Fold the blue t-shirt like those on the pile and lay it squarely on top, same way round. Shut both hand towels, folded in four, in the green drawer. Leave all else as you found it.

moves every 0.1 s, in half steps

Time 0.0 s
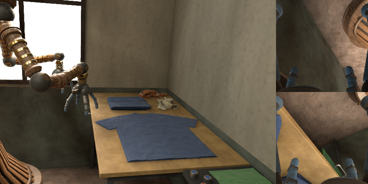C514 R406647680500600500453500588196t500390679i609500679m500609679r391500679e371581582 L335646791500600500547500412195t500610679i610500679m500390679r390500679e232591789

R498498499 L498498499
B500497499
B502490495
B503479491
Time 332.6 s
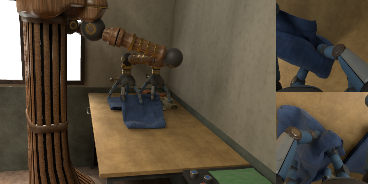C514 R480626681500600500523500597008t500485676i616500677m500512675r384500677e543539601 L531625694500600498524502597006t500498675i616500677m501472676r384500677e463528769

R496468499500504500500 L499466504504502498500
R496468499 L497466508503500500500
R497466500 L496464509500496500500
R494464501498498499500 L494464513500494500500
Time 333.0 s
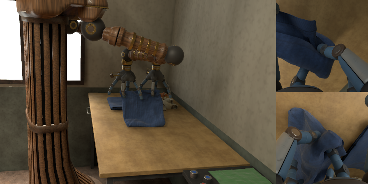C514 R480620681500600500524500597008t500485676i616500677m500512675r384500677e544536601 L531618695500600500523500597006t500498675i616500677m501472676r384500677e462524771

R493464503500496500500 L491462516500494500500
R494464505500496500500 L491462520500494500500e487480518
R493462507500494500500 L488464524500494500500e486476520
R490462508500494500500 L487466525500494500500
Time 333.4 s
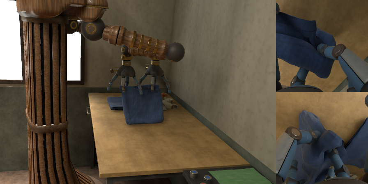C514 R479611682500600500520500598008t500485676i616500677m500512675r384500677e545531603 L529610700501600500518500598006t500498675i616500677m501472676r384500677e460519775

R489462509498494499500 L486466527500494500500
R489462512498494499500e504474522 L484466526499494502500
R490464515500496500500e502474521 L484470526499494502500
R488466514500496500500 L484474526500494500500
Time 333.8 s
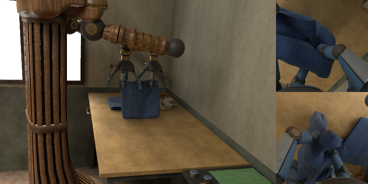C514 R477603685500600500517500599008t500485676i616500677m500512675r384500677e545526607 L526603706501600499513501599006t500498675i616500677m501472676r384500677e455515780

R488466514500494500500 L484476526502494501500
R488470514500494500500 L484478526502492501500
R489474512500494500500 L483478525500490500500
R489476512500492500500 L483478525500488500500e479484520
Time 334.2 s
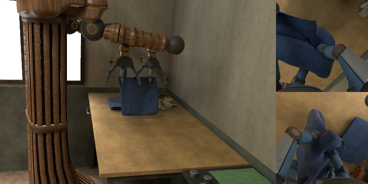C514 R475597688500600500512500599008t500485676i616500677m500512675r384500677e545523612 L523599711500600500508500600006t500498675i616500677m501472676r384500677e450513785

R488476511500488500500 L482480526500488500500
R488478511500488500500 L482480526500490500500
R488478514500488500500 L482482526500490500500
R488480514500488500500 L482482526500490500500
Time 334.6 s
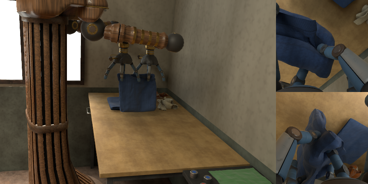C514 R473592691500600500503500600008t500485676i616500677m499512675r384500677e545520616 L520595717501600500499500600006t500498675i616500677m502472675r384500677e445509789

R486482512500488500500 L479482527500490500500
R486482512500488500500 L479484527500490500500
R488482514500490500500 L481486528502490501500e479490517
R488484514500490500500 L480486525502492501500e478486514
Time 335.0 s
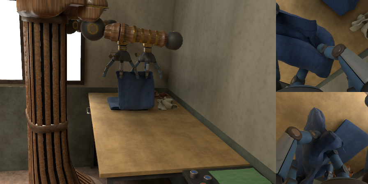C514 R471588695500600500494500600008t500485676i616500677m499512675r384500677e544518621 L515591724501600500491500600006t500498675i616500677m502472675r384500677e439508793

R488484511500490500500 L480486525500492500500
R488486511500490500500 L480490525499490502500t500492495
R489486512500490500500 L479490527499490502500
R489488512500490500500 L480490525500492500500
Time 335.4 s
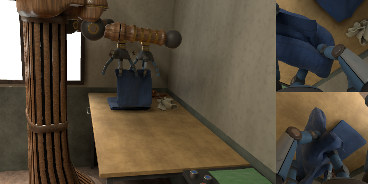C514 R468585698500600500486500599008t500485676i616500677m499512675r384500677e543516626 L510590730500600500484500599006t500498675i616500677m502472675r384500677e433506797

R488490511500490500500 L481490523500492500500
R488490511501490498500 L481492523500492500500e476494513
R489492509501492498500 L481494523502492501500e476490513
R489492509500492500500e495496514 L481494521502494501500
